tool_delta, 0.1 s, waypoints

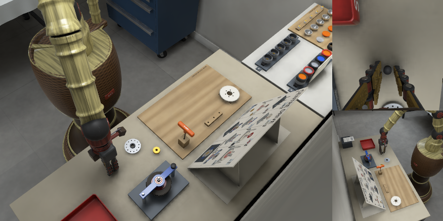R -200 1017 441, 0 100 -1, -69 0 72, 30. Base. Camera 1039, 1 83 56, 100 -1 0

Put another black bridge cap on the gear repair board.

R500499483500499500500 B500499500
